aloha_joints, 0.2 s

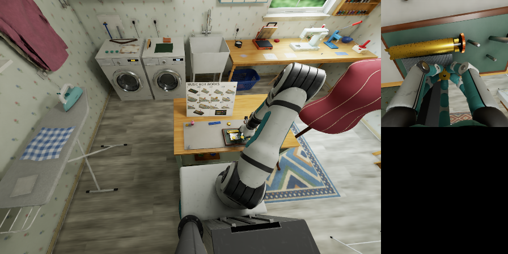R joints 35 47 113 1 20 117, 428 -254 71, 0 0 -100, -89 -45 0, 22, tips 0 -18 146, 17 -4 146, 11 15 146, -11 15 146, -17 -7 147. Torso joints 889. Base. Camera 3 194 941, 53 -5 -84, -9 -100 1
[0.618, 0.825, 1.980, 0.017, 0.341, 2.039, 0.14, 0.000, -0.018, 0.146, 0.017, -0.004, 0.146, 0.011, 0.015, 0.146, -0.011, 0.015, 0.146, -0.017, -0.007, 0.147, 0.889, 0.000, 0.000, 0.000]

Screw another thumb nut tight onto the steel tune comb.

[0.618, 0.825, 1.981, 0.016, 0.341, 2.038, 0.04, 0.000, -0.012, 0.143, 0.008, 0.000, 0.141, 0.004, 0.010, 0.142, -0.007, 0.007, 0.142, -0.007, -0.003, 0.141, 0.889, 0.000, 0.000, 0.000]
